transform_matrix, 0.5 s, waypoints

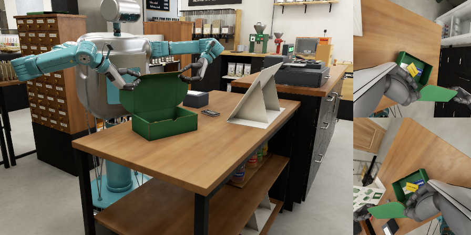R 503 -114 237, -20 98 -10, 38 -2 -93, 7, tips 17 34 125, 21 56 126, 5 56 124. L 514 116 236, -29 -95 -10, -37 2 93, 7, tips 17 -33 124, 20 -55 124, 4 -54 124. Base. Camera 1512 -651 425, -77 57 -30, 59 81 0
right matrix: 0.904 0.378 -0.198 0.503 0.221 -0.016 0.975 -0.114 0.365 -0.926 -0.098 0.237; gripper: 0.007; thumb: 0.017 0.034 0.125; index: 0.021 0.056 0.126; middle: 0.005 0.056 0.124
left matrix: 0.883 -0.374 -0.285 0.514 -0.301 0.018 -0.954 0.116 0.362 0.927 -0.097 0.236; gripper: 0.007; thumb: 0.017 -0.033 0.124; index: 0.020 -0.055 0.124; middle: 0.004 -0.054 0.124
base: 0.000 0.000 0.000

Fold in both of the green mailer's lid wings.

right matrix: 0.711 0.668 -0.218 0.489 0.326 -0.040 0.945 -0.169 0.622 -0.743 -0.246 0.236; gripper: 0.036; thumb: 0.015 0.021 0.124; index: 0.021 0.072 0.126; middle: 0.005 0.072 0.125
left matrix: 0.682 -0.666 -0.301 0.505 -0.383 0.024 -0.923 0.172 0.622 0.745 -0.239 0.236; gripper: 0.035; thumb: 0.015 -0.021 0.124; index: 0.021 -0.071 0.125; middle: 0.004 -0.072 0.125
